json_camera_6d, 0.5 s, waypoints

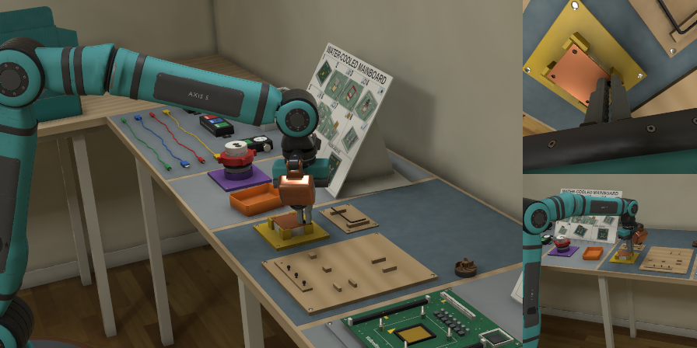R 89 88 1799, 8 93 35, 98 -2 -18, 5. Camera 763, -8 -93 -35
{"arm": {"position": [0.089, 0.088, 1.799], "rotation": [0.160, -0.361, 0.919, 0.983, -0.021, -0.180], "gripper": 0.005}}

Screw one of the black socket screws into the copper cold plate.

{"arm": {"position": [0.089, 0.089, 1.798], "rotation": [0.953, -0.181, 0.241, 0.289, 0.318, -0.903], "gripper": 0.000}}
